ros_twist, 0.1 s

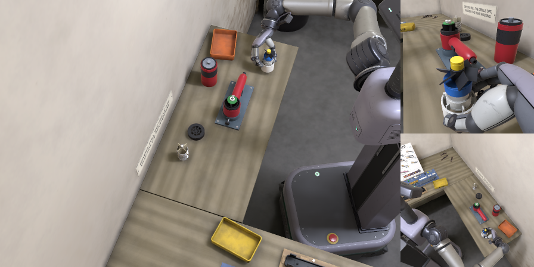R 316 -354 48, -22 74 -63, 96 28 0, 40, tips 13 11 104, 17 64 105, 3 64 105, -10 59 102. Camera 627 664 1480, -3 -47 -88, -99 11 -3

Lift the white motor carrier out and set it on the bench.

twist: {linear: {x: 0.002, y: -0.001, z: -0.049}, angular: {x: -0.17, y: -0.04, z: 0.00}}
gripper: {position: 0.025}
thumb: {thumb_x: 0.000, thumb_y: 0.000, thumb_z: 0.000}
index: {index_x: 0.000, index_y: 0.000, index_z: 0.000}
middle: {middle_x: 0.000, middle_y: 0.000, middle_z: 0.000}
ring: {ring_x: 0.000, ring_y: 0.000, ring_z: 0.000}
